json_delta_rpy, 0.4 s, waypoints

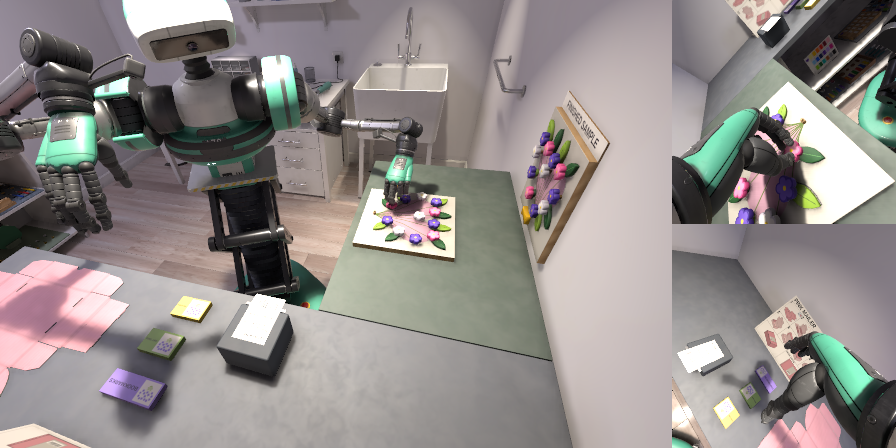R 487 -97 390, 0 0 -100, 100 0 0, 96, tips 15 -12 123, 21 106 124, 4 106 125, -13 107 122, -28 104 102. L 176 497 61, 0 -1 -100, -81 59 0, 8, tips 15 -35 125, 24 -58 126, 7 -59 125, -10 -40 66, -21 -39 60. Base. Camera 961 198 667, -75 10 -65, 19 98 -7

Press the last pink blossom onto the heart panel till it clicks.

{"right": {"position": {"x": 0.2, "y": -0.1, "z": -0.1}}, "left": {"position": {"x": 0.1, "y": 0.1, "z": -4.0}, "grip": 0.06, "thumb": {"thumb_x": 0.0, "thumb_y": -0.7, "thumb_z": 0.0}, "index": {"index_x": -0.5, "index_y": 1.4, "index_z": -0.4}, "middle": {"middle_x": 0.0, "middle_y": 1.5, "middle_z": -0.5}, "ring": {"ring_x": -0.1, "ring_y": 0.0, "ring_z": 0.1}, "little": {"little_x": 0.3, "little_y": 0.0, "little_z": 0.1}}, "base": {"forward": -0.1, "left": 0.0, "turn_left": 0.0}}
